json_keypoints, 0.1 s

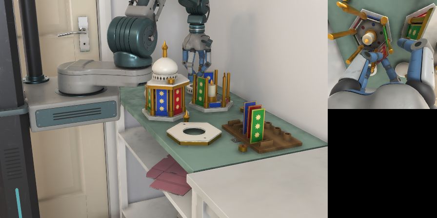R 541 193 884, 0 0 -100, -73 68 0, 0, tips 0 -11 158, 64 0 158, 0 8 157, -64 0 157. Base. Camera -173 -1286 1304, 34 88 -33, 93 -37 -1
{"arm": {"points": [541.4, 193.8, 1003.9, 548.2, 186.7, 883.8, 533.6, 200.3, 883.9], "thumb": [0.0, -10.7, 157.7], "index": [64.2, 0.0, 157.6], "middle": [0.0, 7.7, 156.7], "ring": [-63.8, 0.0, 157.5]}, "base": [0.0, 0.0, 0.000]}

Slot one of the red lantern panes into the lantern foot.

{"arm": {"points": [542.4, 192.9, 1003.4, 549.1, 185.8, 883.4, 534.5, 199.4, 883.4], "thumb": [0.0, -8.4, 156.7], "index": [64.5, 0.0, 157.6], "middle": [0.0, 5.2, 154.9], "ring": [-63.3, 0.0, 157.5]}, "base": [0.1, 0.0, 0.000]}
